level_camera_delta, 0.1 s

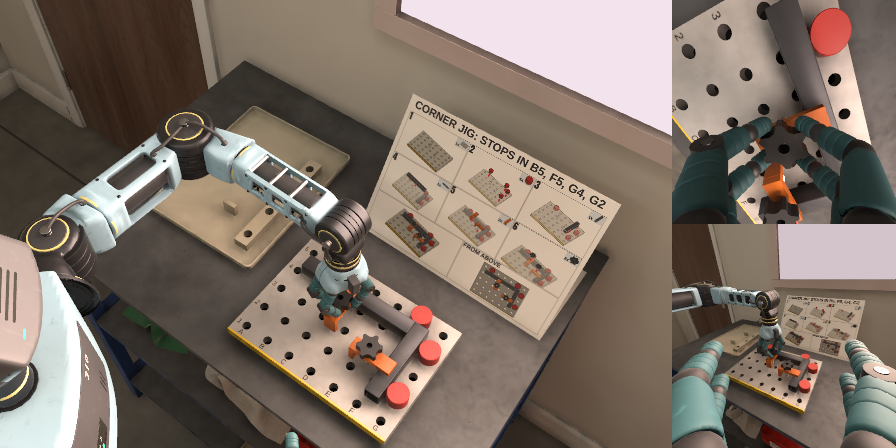R 13 871 277, 16 15 98, 99 2 -16, 112, tips 19 -66 131, 19 66 131, -19 66 131, -19 -66 131. L 13 1101 635, -1 100 0, 87 1 49, 20, tips 20 17 129, 19 -19 130, -19 -18 130, -19 19 130. Base. Camera 1192, 0 81 59, 100 0 0

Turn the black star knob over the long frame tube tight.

R500500500 L500499500500565500485t498477489i500536478m500535479r500464479 B500500500
